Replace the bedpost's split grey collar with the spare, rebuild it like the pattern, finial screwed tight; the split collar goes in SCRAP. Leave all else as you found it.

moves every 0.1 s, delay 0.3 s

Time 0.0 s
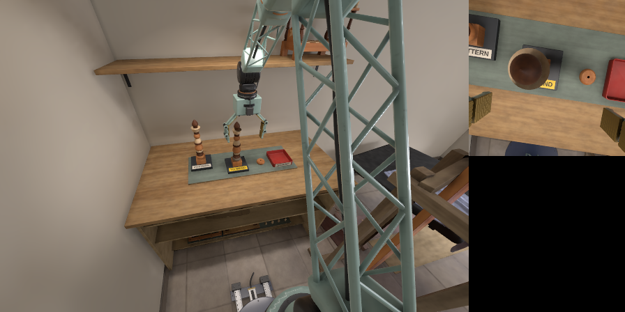C538 R517618438500600500598500521176e533465343

hold
B495500500
B483500500
B469501500
B461501500
B465500501
B478500501
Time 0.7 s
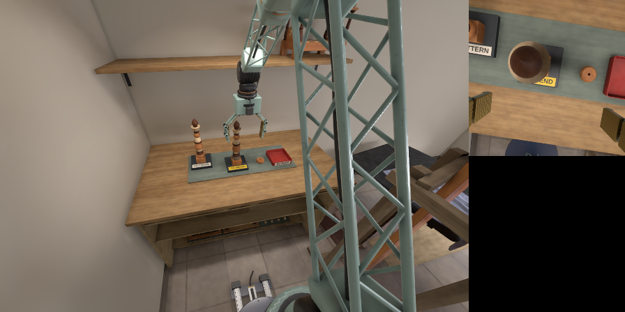C539 R516618438500600499598500521176e533465343

hold
hold
hold
hold
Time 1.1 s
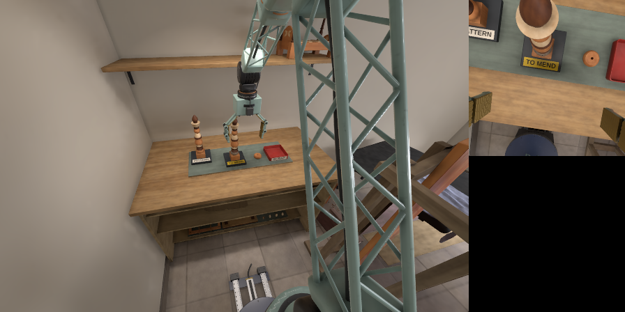C538 R516618438500600501598500521176e533465344

hold
hold
R500498500
R500494500e500494500
R500488500e500488500
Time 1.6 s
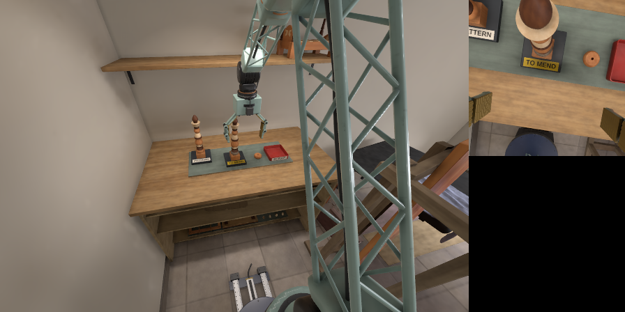C538 R516618438500600500598500521176e533465343

R500482500e500482500
R500478500e500479499
R500473500e500476497
R500475500e500477499
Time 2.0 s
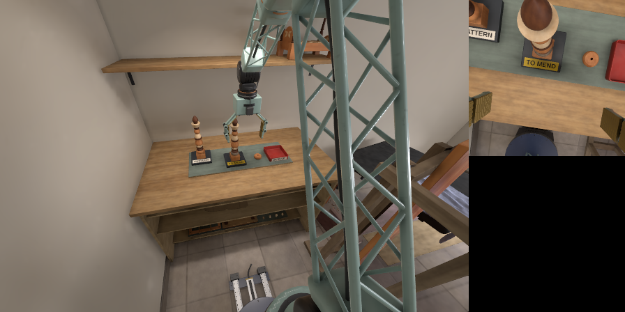C538 R517618438500600500598500521176e533465343

R500476500e500478500
R500479500e500479500
R500480500e500480500
R500481500e500480501
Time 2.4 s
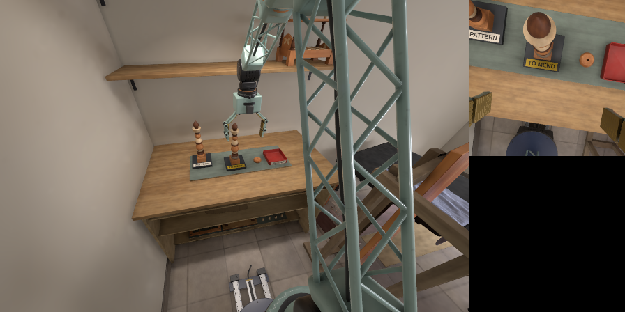C538 R517616438500600500598500521176e533464342

R500480500e500479501
R500478500e500478500
R500478500e500478500
R500479500e500478500
